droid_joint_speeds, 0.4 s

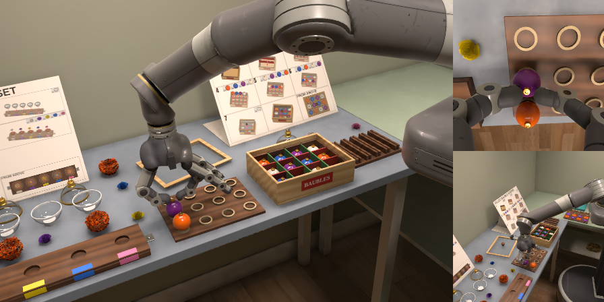R joints -71 71 -52 79 40 70 96, 554 417 854, 0 -1 -100, -32 -95 1, 12, tips 0 -19 158, 30 124 157, 0 17 160, -30 124 157. Torso joints 823. Base. Camera -213 811 1455, 70 -51 -49, -62 -78 -7

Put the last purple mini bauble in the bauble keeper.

[0.00, 0.00, 0.00, 0.00, 0.00, 0.00, 0.00, 1.00, 0.000, 0.017, 0.000, 0.000, 0.000, 0.000, 0.000, -0.020, 0.000, 0.000, 0.000, 0.000, 0.000, 0.000, 0.000, 0.000]
